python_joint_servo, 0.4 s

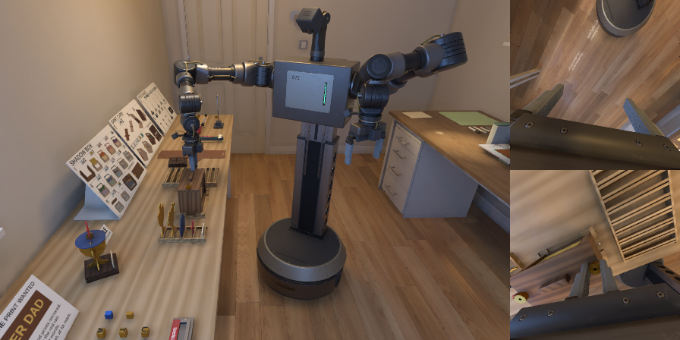R joints 98 47 -115 99 -71 3 33, 515 -376 149, 0 0 -100, -96 -30 0, 20. L joints 130 41 -123 112 -74 25 -153, 484 320 339, 0 1 -100, -78 63 0, 110. Torso joints 756. Base. Camera 1495 437 793, -78 -41 -47, -46 89 1
right.servo_j([1.718, 0.827, -2.001, 1.721, -1.240, 0.051, 0.580])
right.gripper.move(0.020)
left.servo_j([2.266, 0.711, -2.151, 1.955, -1.300, 0.436, -2.668])
left.gripper.move(0.110)
torso.move(0.756)
base.move(0.000, 0.000, 0.000)

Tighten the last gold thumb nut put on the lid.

right.servo_j([1.729, 0.831, -2.001, 1.728, -1.244, 0.055, 1.535])
right.gripper.move(0.014)
left.servo_j([2.274, 0.709, -2.149, 1.949, -1.306, 0.447, -2.673])
torso.move(0.750)
